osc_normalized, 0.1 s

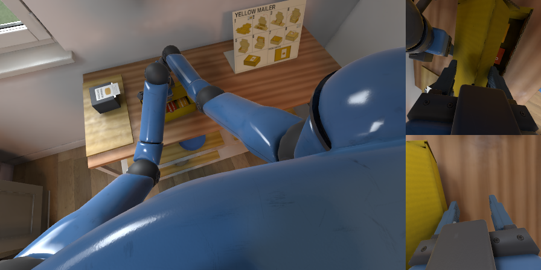R 754 -68 67, 31 42 -85, 95 -4 32, 59. L 599 -82 156, 43 -8 -90, -90 -1 -43, 62. Base. Camera 84 -26 767, 37 -18 -91, -43 -90 0

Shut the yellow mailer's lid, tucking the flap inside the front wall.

[0.000, 0.000, 0.000, 0.000, 0.000, 0.000, -0.27, -0.007, 0.000, -0.051, -0.001, 0.038, 0.000, -0.31, 0.000, 0.000, 0.000]
